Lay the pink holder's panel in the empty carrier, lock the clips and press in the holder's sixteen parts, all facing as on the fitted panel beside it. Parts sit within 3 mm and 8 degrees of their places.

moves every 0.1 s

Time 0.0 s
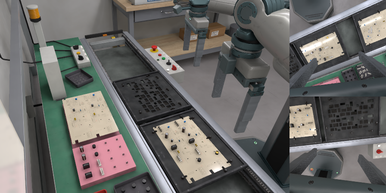C538 R549614467500600500484500599128e550573547 L555601367500600500517500401128e607570310

R501499501 L501499501
B501497501
B505490505
B511479511
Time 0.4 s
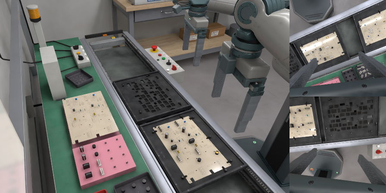C538 R548614467500600500483500599128e549573548 L555601367500600500517500401128e607570312

B517468517
B521459521
B525452524
B528446528
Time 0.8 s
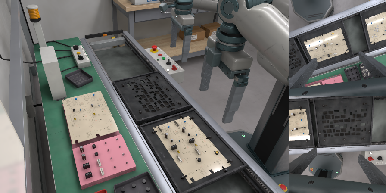C538 R535614476500600500477500597128e533573555 L548601376500600500524500403128e604570322

B531442531
B532440532
B533439531
B531441530
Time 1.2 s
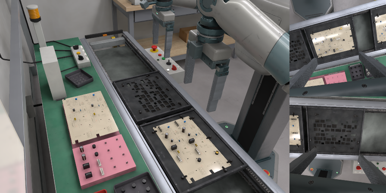C538 R516614484500600500468500595128e508573563 L538601386500600500532500405128e599570337

B529445529
R502499500 B526451526
B522458522
B517466517
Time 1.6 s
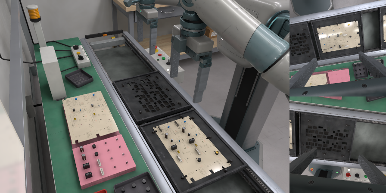C538 R502614490500600500462500592128e486573568 L531601394500600500538500408128e594570350

B512476512
B507487507
hold
hold
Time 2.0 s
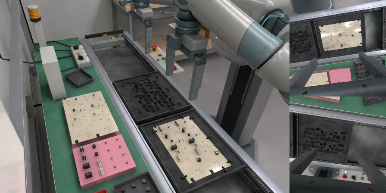C538 R497614492500600500460500591128e478573569 L528601396500600500541500409128e592570354

hold
hold
hold
R490503495499500500460e501493501 L488504503500500500460e494494503
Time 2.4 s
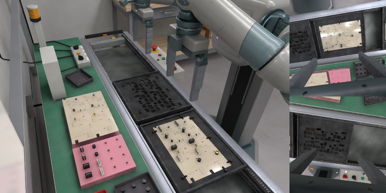C538 R497614491500600500460500591128e479573569 L528601396500600500541500409128e592570354

R480505487499500500460e502483501 L476510503501500501460e491487505
R466509478498500499461e502483496 L460517504502500501460e483481510
R455512472497500499500e500493488 L448522504503500502488e478477514
R448515467496501499500e499505481 L440525505503500502500e468482519
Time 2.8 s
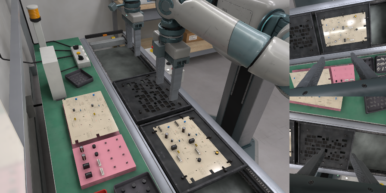C538 R486617484502600499459502591080e479569568 L515607397500600503540503409079e588565357

R445516465496501499500 L436526505503500502500e461495522
R445516464496501500500 L436527505503500503500e456507524
R445516465496500500500 L435527505e454513527
R445516464496500500500 L436528505502500503500e453515530
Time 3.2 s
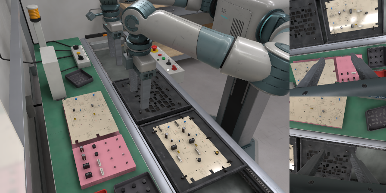C538 R469622473504600495460506592080e479572559 L496615398499600506540506409079e575564364

R445516464496500500500 L435527506502501503500e451515535
R445516464496501500500 L435527506503501503500
R445517464496501500500 L436527506503500503500
R448515466496501500500 L439527506502500503500
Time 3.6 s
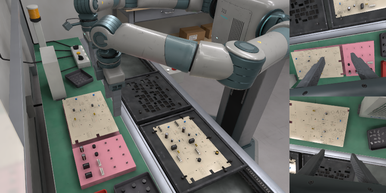C538 R448629460506599491461511591080e480575545 L472625400497599511539511409079e559569377

R452514468496500500500 L443525506502500503500
R459511473 L451521505
R468509479498500501500 L462516504501500502500
R480506486 L476510502
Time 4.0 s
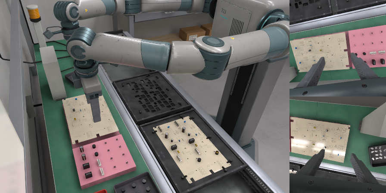C538 R434633451507599488461514591080e484575526 L455632402496599513539514409079e545573393

hold
R498500498499500502500 L497501501
hold
hold
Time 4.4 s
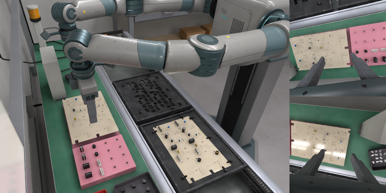C538 R433633450506599487461514591080e486575522 L453633402495599513539514409079e542573397

hold
hold
hold
R504498502 L504498501
hold
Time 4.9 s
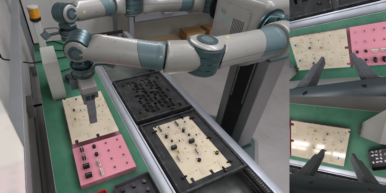C538 R433633450505599487461514591080e486575522 L453633402495599513539513409079e542574397

R504498502 L504498501
hold
hold
hold
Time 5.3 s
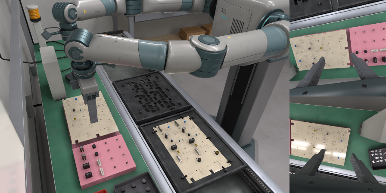C538 R433633450505599487461514591080e485575523 L454633402495599513539513409079e543573396

R502510500 L502509501
R503521499 L502521501
R503534498 L502534501
R502540497 L501540501
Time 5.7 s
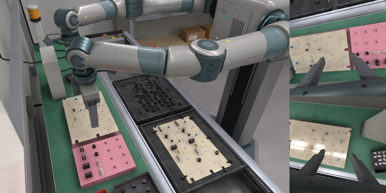C538 R434639449505599487461514591080e485579523 L454639402495599513539513409079e543577396

R502541498 L501540501
R502537499 L502537501
R503531500 L502531501500500501500
R503525500 L502525502
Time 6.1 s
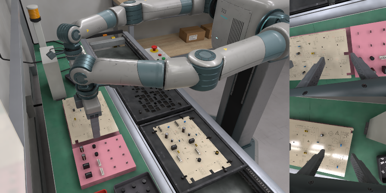C538 R434653448506599487461514591080e486586523 L454653402495599513539514409079e543584395

R503516499 L501516503
R503508497 L500507505
R504502496 L498501507
R505499495 L498499508
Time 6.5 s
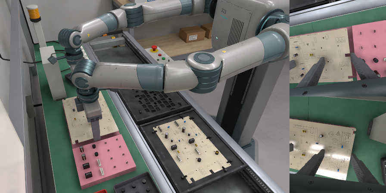C538 R434656447505599487461514591081e486588521 L453656403495599513539514409080e543586395

R504499496 L499499507
R504498496 L500498506
R504495496 L500495506
R504491496 L500491506
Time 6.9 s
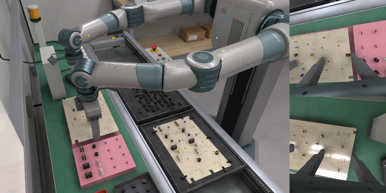C538 R434656447505599488461513591081e487588520 L453656403495599512539513409081e542586396

R505485497 L500485506
R505481497 L500480506
R505480497 L500480506
R504482496 L500482506
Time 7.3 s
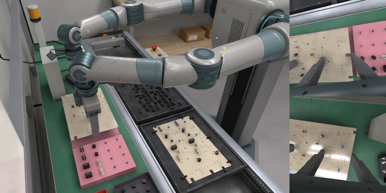C538 R434651447505599488461513591081e486585521 L453651403495599511539512409081e542583396

R504487496 L501488506
hold
hold
L500497505
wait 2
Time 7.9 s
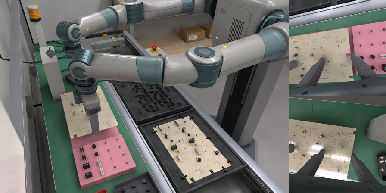C538 R434649447505599488461513591081e487584520 L453649403495599511539512409081e542582396

hold
R513499503 L509499513
R523500511 L519500520
R536502521 L531501530
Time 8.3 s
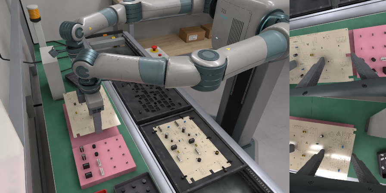C538 R437650449505599489461512591082e485585525 L456650406495599511539512409081e545582393

R544503527 L539502536502500501500
R550503532 L546503541
R554504534 L550504544
R556505536 L552505545
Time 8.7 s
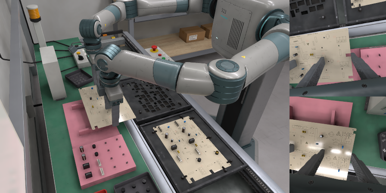C538 R450651459503599488461512591082e479588546 L469651415494599511540512409081e554584381

R556505536 L553505546
R556505536 L553506546e516503484
R556505536 L553505546e514504487
R557505536499499498500 L553505546e511503490
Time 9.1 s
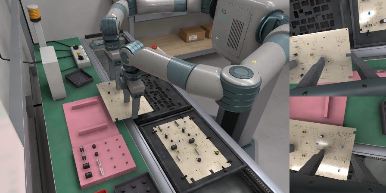C538 R470654474504599488461512591082e478591564 L489653430494599511540512409081e561585374

R556505536 L553505546503500499500e510508492
R556505536 L553506546e506507495
R556505535498499498500 L552505545
R552508533 L548508542502500500500
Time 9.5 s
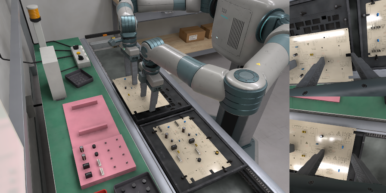C538 R487656487504599489460512591082e480592578 L506656444495599511540512409081e564586371

R546509528 L543509538
R535513520 L532513530
R525517512 L521517521
R515514504 L510514513
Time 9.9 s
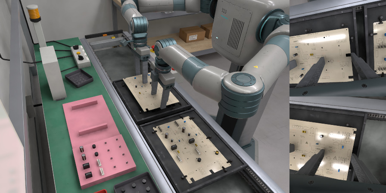C538 R497660494504599488460512591082e482596586 L516660451495599510541512409081e564589372

R508508499 L504508508
L501502506
hold
hold
hold
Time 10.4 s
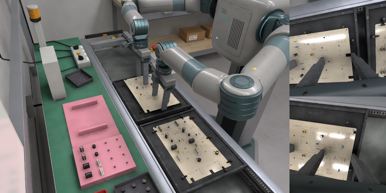C538 R498663495505599489460512591082e482597587 L517662452495599511541512409081e564591372

R502500494498499499500 L499500504
R502501493 L498501503
R502503493 L498503503
R503503494 L498503503
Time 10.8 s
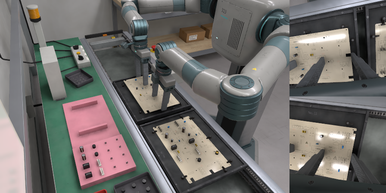C538 R498663495505599489460512591082e482598586 L517663452495599511541512409081e564591372

R503503495 L499504504
R503503495 L499504504
R503503495 L499503505
L499501504
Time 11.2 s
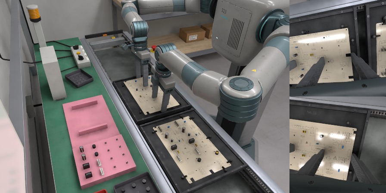C538 R498665495505599489460512591082e482599586 L517665451495599511541512409081e564592372

R502500497 L500500503
R501500499 L500499501
R500500500 L501499500
R500500501 L501499499
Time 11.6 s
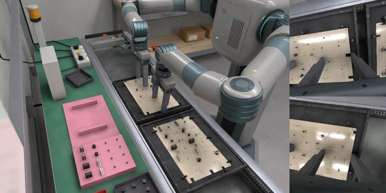C538 R498665495505599489460512591081e482599587 L517665451495599511540512409080e564592371

R500500502 L502499498
R500499502
R500495502 L502494498
R500489503 L502489499
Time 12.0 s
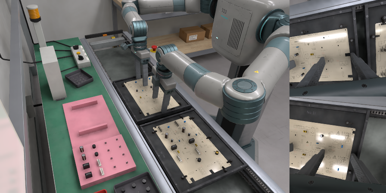C538 R497665495506599488460514590080e483599588 L518665451495599512540514410079e566593370

R503484505 L503484499
R508484510500500500460 L506484498500499500460
R515490518500500500460 L513491495500500500460
R521498526500500500460 L520498492500500500460
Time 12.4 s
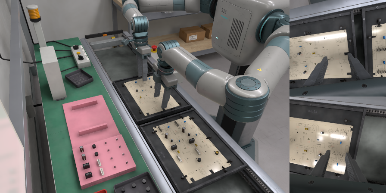C538 R499660498506599487460514590040e483596591 L519660450494599513541514410046e567590369

R525503530500500500460 L524504490500500500460
R525505531 L525505490500500500462
R522504527 L522505491
R517504522 L517504493
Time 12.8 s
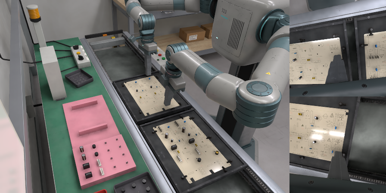C538 R507662508505599487460514590000e486597600 L527662447494599513541514410000e573591365

R511502513 L511502496
hold
hold
hold
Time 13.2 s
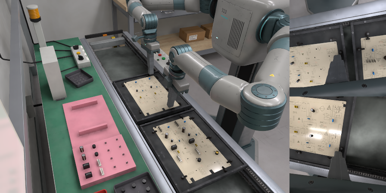C538 R509662511506599487460514590000e487598603 L529662446494599513541514410000e575592363

hold
hold
hold
R500499500 L500499499
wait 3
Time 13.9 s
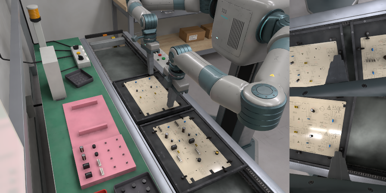C538 R509662511506599487460514590000e487598603 L529662445494599513541514410000e575591363

hold
R511499490502500501500e492498478
R522499480505500502500
R535499468508499504500
R540500463509500504500
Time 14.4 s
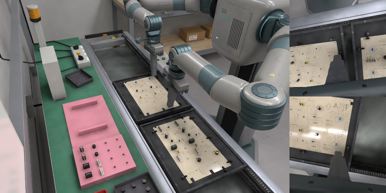C538 R515662506504600492459509591000e483598591 L529662446494599512541514410000e575591363

R537504465508500504500
R529510473506500503500
R517512484
R507510493
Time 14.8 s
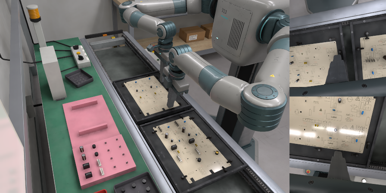C538 R524664496500600499459501591000e480601568 L529662445494599513541514410000e575591363

R500505498
R498502499
R498501499
R498500499
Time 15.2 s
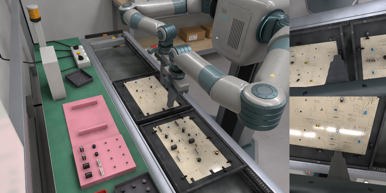C538 R525666495500600500459500591000e480602567 L529662445494599513540514410000e575591363

R497499499
R497499499500500500500
R498499499
hold
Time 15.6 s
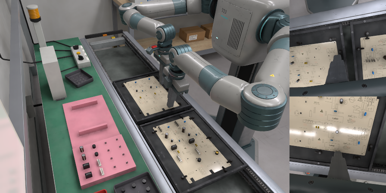C538 R524667495500600500459500591000e480602567 L529662445494599513541514410000e575591363

R502499500
R502497502
R497490509499500500500
R489483517497500499500
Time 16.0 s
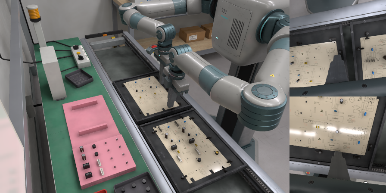C538 R524666495500600500459500591000e480601568 L529662445494599513541514410000e575591363

R476484528494500497500
R467491537492500496500
R465498539491500496500e519494585
R469501535492500497500
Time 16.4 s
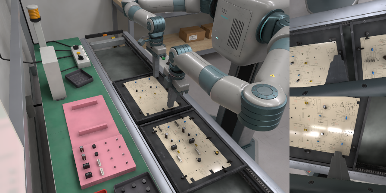C538 R514662506504600492459509591000e483598591 L529662445494599513541514410000e575592363

R480500522495500498500
hold
hold
hold
